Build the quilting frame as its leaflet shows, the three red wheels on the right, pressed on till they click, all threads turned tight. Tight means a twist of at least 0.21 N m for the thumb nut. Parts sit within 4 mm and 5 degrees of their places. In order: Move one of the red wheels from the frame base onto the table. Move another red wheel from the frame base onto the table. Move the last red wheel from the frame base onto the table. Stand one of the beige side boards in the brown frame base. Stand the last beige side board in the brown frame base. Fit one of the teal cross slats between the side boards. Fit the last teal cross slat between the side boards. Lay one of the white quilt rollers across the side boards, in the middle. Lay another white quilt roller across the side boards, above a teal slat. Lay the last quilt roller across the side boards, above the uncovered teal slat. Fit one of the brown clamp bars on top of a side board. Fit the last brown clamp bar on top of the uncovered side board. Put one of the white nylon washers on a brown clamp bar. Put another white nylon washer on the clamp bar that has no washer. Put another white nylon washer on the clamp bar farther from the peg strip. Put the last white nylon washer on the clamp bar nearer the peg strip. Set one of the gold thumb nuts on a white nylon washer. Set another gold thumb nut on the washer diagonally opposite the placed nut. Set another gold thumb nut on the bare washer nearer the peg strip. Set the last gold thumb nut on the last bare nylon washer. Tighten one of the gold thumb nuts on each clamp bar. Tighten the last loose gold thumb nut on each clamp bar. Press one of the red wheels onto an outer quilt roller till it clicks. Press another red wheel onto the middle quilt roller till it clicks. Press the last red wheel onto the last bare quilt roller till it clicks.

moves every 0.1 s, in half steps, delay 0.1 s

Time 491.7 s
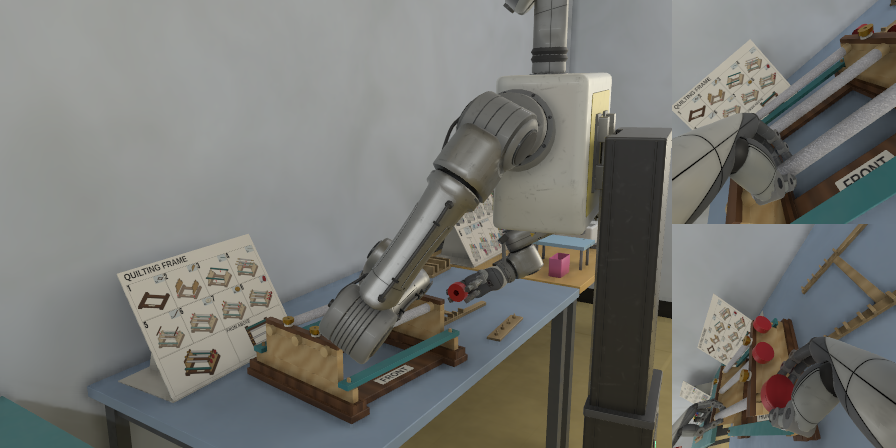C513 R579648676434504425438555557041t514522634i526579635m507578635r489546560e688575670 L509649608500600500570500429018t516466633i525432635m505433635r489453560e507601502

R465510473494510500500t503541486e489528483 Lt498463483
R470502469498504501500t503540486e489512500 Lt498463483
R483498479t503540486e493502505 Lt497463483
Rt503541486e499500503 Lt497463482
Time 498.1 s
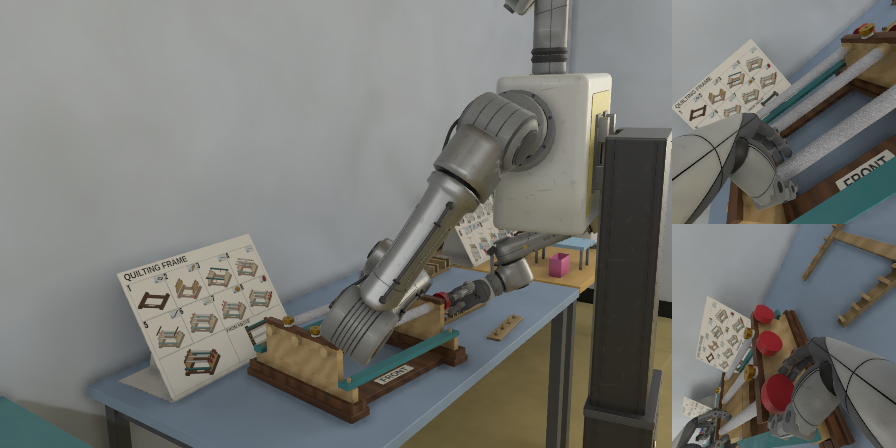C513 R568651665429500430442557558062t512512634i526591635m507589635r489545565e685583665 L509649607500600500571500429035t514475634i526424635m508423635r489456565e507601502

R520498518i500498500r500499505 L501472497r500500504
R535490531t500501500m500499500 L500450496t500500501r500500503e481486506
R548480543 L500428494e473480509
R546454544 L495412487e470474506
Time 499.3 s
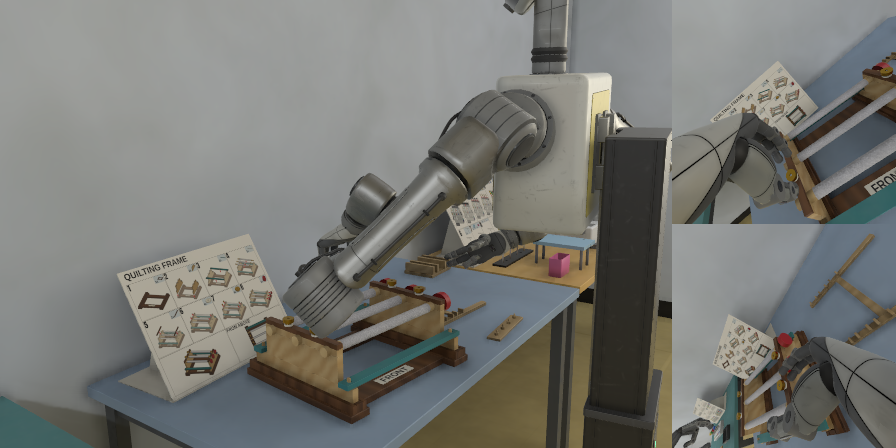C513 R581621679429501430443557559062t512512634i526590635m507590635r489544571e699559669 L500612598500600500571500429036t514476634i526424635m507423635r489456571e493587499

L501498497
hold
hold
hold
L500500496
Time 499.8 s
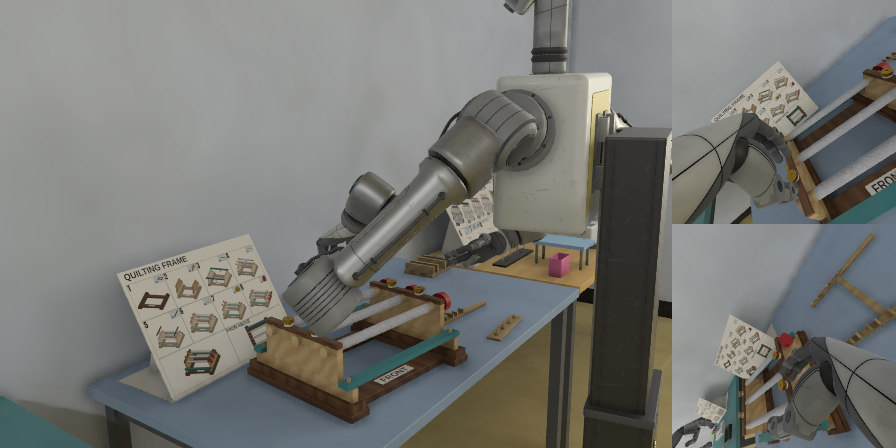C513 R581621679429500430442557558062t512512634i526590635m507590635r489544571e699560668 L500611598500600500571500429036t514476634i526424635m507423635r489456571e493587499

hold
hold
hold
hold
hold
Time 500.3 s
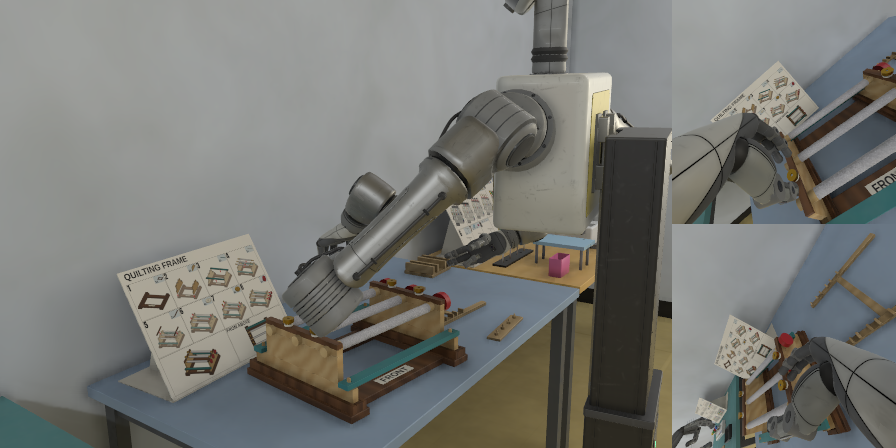C513 R581621679429500430442557558062t512512634i526590635m507590635r489544571e699560668 L500612598500600500571500429036t514476634i526424635m507423635r489456571e493587499

hold
hold
hold
hold
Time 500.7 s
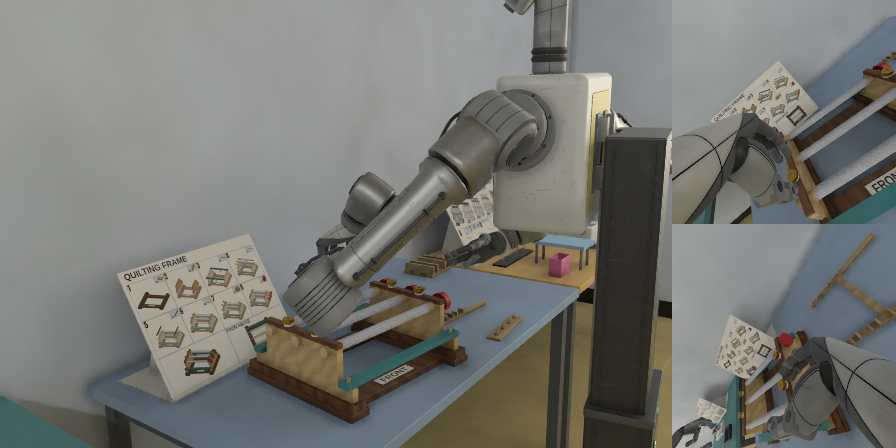C513 R581621679429500430442557558062t512512634i526590635m507590635r489544571e699560668 L500612598500600500571500429036t514476634i526424635m507423635r489456571e493587499

done
